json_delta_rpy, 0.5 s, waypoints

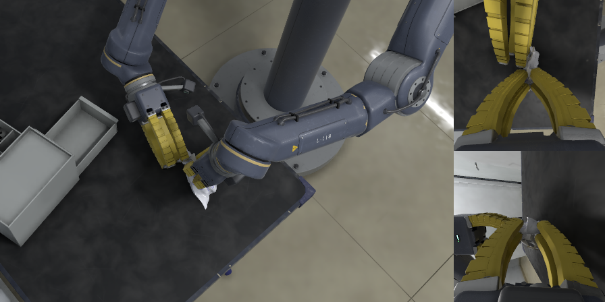R 716 128 55, 28 88 -37, -12 -35 -93, 24. L 696 172 63, -1 -37 -93, -100 3 0, 0. Camera 1103 449 1115, -40 -22 -89, -68 73 12

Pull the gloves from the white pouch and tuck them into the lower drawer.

{"right": {"position": {"x": -0.9, "y": 2.0, "z": -3.0}, "rotation": {"roll": -0.4, "pitch": 0.3, "yaw": 0.0}, "grip": 0.00}, "left": {"grip": 0.01}}
